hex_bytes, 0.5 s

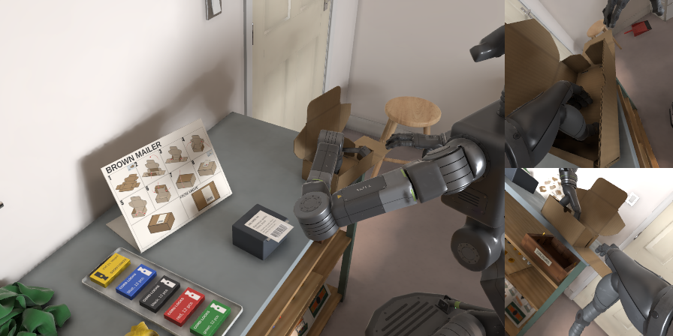R 534 1048 1477, -49 87 9, -85 -50 16, 96, tips 15 -37 106, 21 129 107, 4 131 108, -12 131 104, -31 125 83. L 272 1034 1374, 0 100 1, -25 1 -97, 42, tips 15 -18 124, 21 -74 125, 4 -75 125, -13 -76 121, -28 -78 109. Base. Camera 1831, 0 59 81, 100 0 0

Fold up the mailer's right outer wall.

97C67B944867622B380008008008008008008008008008008008008008008008008077FF808800800800901800800800800800800800800800800800800800800800800800800
